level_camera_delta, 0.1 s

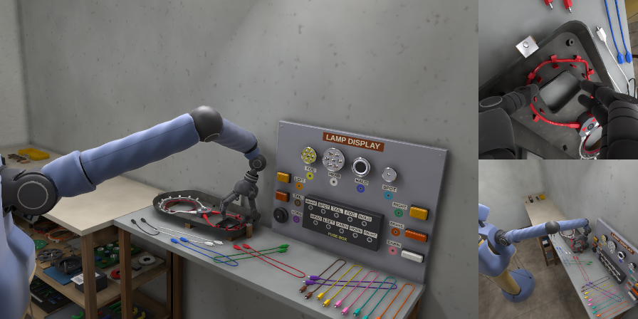R 12 765 1743, -34 94 -8, -91 -35 -23, 75, tips 0 -48 176, 15 50 178, -15 50 178. Base. Camera 832, 1 28 96, 100 -4 0

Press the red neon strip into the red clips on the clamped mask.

R505500502500500500503t500497500i500499500m500499500 B500500500
